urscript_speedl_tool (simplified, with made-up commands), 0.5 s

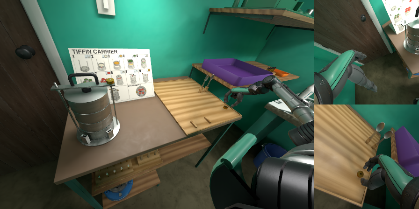R 507 382 557, -1 100 0, -40 0 92, 31, tips 15 24 124, 24 70 125, 6 70 125, -10 41 66, -22 39 59. L -412 158 76, 0 100 0, 57 0 -82, 96, tips 15 12 123, 21 -106 124, 4 -106 125, -13 -107 122, -28 -104 102. Base. Head -35 29. Camera 440, 7 62 78, 99 -12 0

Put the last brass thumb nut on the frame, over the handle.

right: speedl(in_tool([-0.001, -0.001, 0.005, 0.01, -0.01, 0.00]), a=5)
right: rq_move(174)
right: set_thumb([0.000, 0.000, 0.000])
right: set_index([0.000, 0.000, 0.000])
right: set_middle([0.000, 0.000, 0.000])
right: set_ring([0.000, 0.000, 0.000])
right: set_little([0.000, 0.000, 0.000])
left: speedl(in_tool([0.000, 0.000, 0.000, 0.00, 0.00, 0.00]), a=5)
left: rq_move(0)
left: set_thumb([0.000, 0.000, 0.000])
left: set_index([0.000, 0.000, 0.000])
left: set_middle([0.000, 0.000, 0.000])
left: set_ring([0.000, 0.000, 0.000])
left: set_little([0.000, 0.000, 0.000])
set_base([0.000, 0.000, 0.000])
set_head([0.00, 0.00])
